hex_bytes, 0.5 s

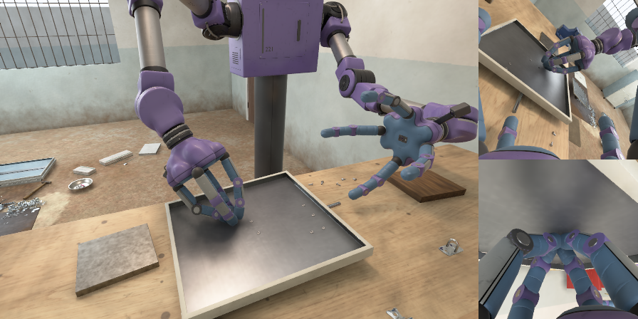R -28 343 444, 53 78 -34, 84 -46 27, 1, tips 0 -6 176, 8 5 178, -4 14 181, -15 0 181. L 248 224 495, -93 7 -35, -6 -100 -2, 195, tips 0 110 179, 110 0 179, 0 -110 179, -110 0 179. Camera 374, -1 44 90, 100 3 0

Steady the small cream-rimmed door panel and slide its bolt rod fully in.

81E7E58368017FF801FFF80080080084980480E8008008008008008007C477F8CA7AC8107FB000800800800800800800800800800800800800
